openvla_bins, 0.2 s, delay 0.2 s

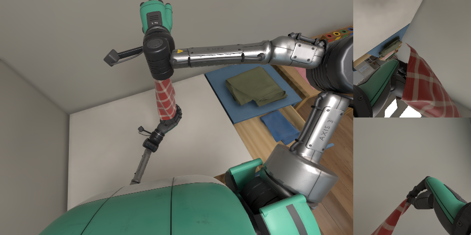R -67 -268 489, -2 -29 96, -14 -95 -29, 0, tips 15 43 124, 22 51 126, 8 51 125, -13 47 122, -28 49 109. L -26 -53 825, 28 -80 -54, -59 29 -75, 30, tips 15 -24 124, 21 -70 125, 4 -69 125, -12 -69 122, -27 -72 109. Base. Camera 1714, -9 -51 -86

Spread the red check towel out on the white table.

128 128 128 128 128 128 1 128 128 128 128 128 128 128 128 128 128 128 128 128 128 128 128 128 128 128 128 128 44 128 125 128 128 130 128 128 130 128 128 131 128 128 131 128 128 128 128
